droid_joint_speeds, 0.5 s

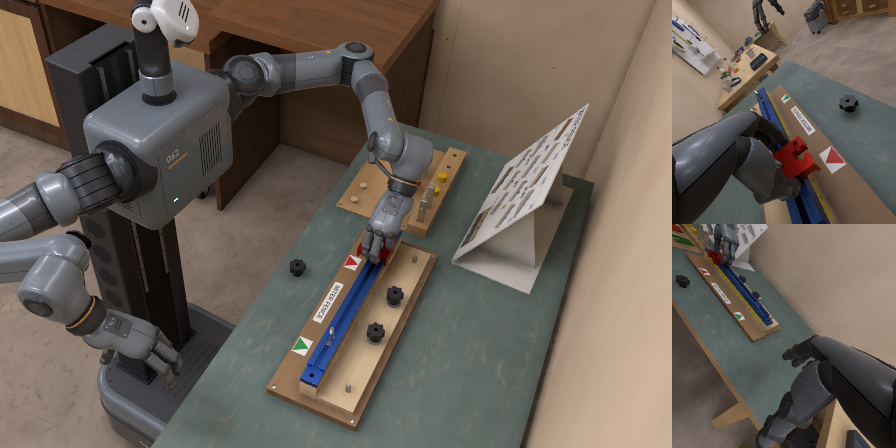R joints -48 63 69 139 103 -78 -9, 339 -420 182, 0 0 -100, 91 42 0, 96, tips 17 -13 122, 29 106 123, 6 107 125, -18 107 121. L joints 56 72 -51 116 108 -62 -35, 513 129 82, 0 1 -100, -8 100 1, 44, tips 17 -17 124, 26 -78 125, 6 -78 125, -13 -42 57. Torso joints 623. Camera 907 -858 1179, -32 64 -70, 86 50 6

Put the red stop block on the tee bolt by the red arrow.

[0.00, 0.00, 0.00, 0.00, 0.00, 0.00, 0.00, 0.00, 0.000, 0.000, 0.000, 0.000, 0.000, 0.000, 0.000, 0.000, 0.000, 0.000, 0.000, 0.000, 0.00, 0.00, 0.00, 0.00, 0.00, 0.00, 0.00, 0.47, -0.004, 0.058, 0.010, 0.002, -0.031, 0.003, 0.000, -0.031, 0.006, 0.000, 0.002, 0.000, 0.000]
